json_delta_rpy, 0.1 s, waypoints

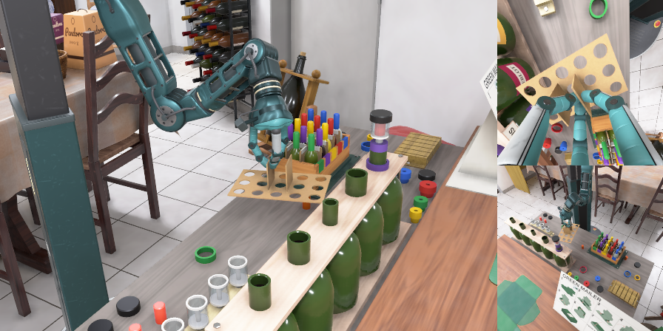R 319 -306 196, 0 0 -100, 23 97 0, 0, tips 0 -7 152, 9 5 153, -6 4 152. Base. Camera -242 -1294 751, 41 80 -44, 88 -47 -4

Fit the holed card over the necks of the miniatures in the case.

{"arm": {"position": {"x": 47.3, "y": 42.3, "z": 43.7}, "rotation": {"roll": 0.5, "pitch": 0.2, "yaw": 13.4}, "grip": 0.07, "thumb": {"thumb_x": 0.0, "thumb_y": 15.6, "thumb_z": -9.1}, "index": {"index_x": -22.3, "index_y": -12.8, "index_z": -15.3}, "middle": {"middle_x": 19.7, "middle_y": -11.1, "middle_z": -14.4}}}
